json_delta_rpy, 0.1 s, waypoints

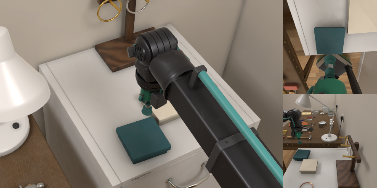R 558 -530 123, 0 0 -100, -59 -81 0, 40. Camera 458 159 921, 11 -67 -73, -96 -25 8

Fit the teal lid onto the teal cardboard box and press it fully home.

{"arm": {"position": {"x": -0.1, "y": 0.3, "z": 8.1}, "rotation": {"roll": 0.2, "pitch": 0.2, "yaw": 0.0}}}
